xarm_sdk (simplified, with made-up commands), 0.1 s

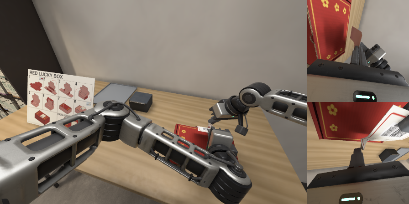R 575 -113 146, 31 32 -90, -45 88 15, 0. L 469 -93 186, 93 -1 -36, 36 0 93, 0. Base. Camera 124 22 542, 78 21 -59, 26 -97 0
right.set_servo_cartesian([575.3, -112.6, 146.2, 170.3, 24.6, -156.8])
right.set_gripper_position(0)
left.set_servo_cartesian([469.2, -93.0, 185.9, 111.1, 0.3, 89.2])
left.set_gripper_position(0)
base.move(0.0, 0.0, 0.0)

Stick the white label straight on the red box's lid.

right.set_servo_cartesian([575.5, -112.5, 146.0, 170.3, 24.6, -156.9])
left.set_servo_cartesian([460.7, -107.8, 149.7, 110.1, 0.0, 89.2])
left.set_gripper_position(2)
